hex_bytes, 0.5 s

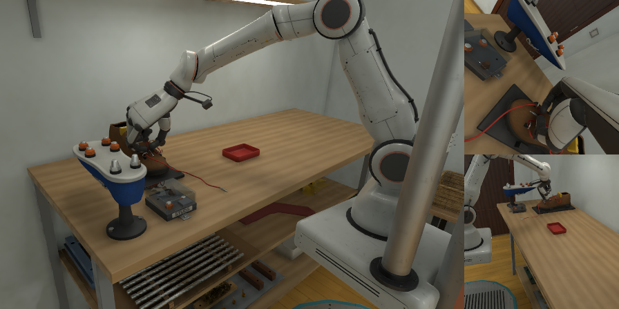R -247 365 909, -20 94 28, -76 3 -65, 0, tips 25 52 155, 26 80 156, 9 62 105, -14 57 94, -30 56 84. Base. Camera 445, 2 37 93, 100 -4 0

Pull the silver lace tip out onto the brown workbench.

8178027C7824858847FFF8008008007FB822814800800800800800800800800800800800800
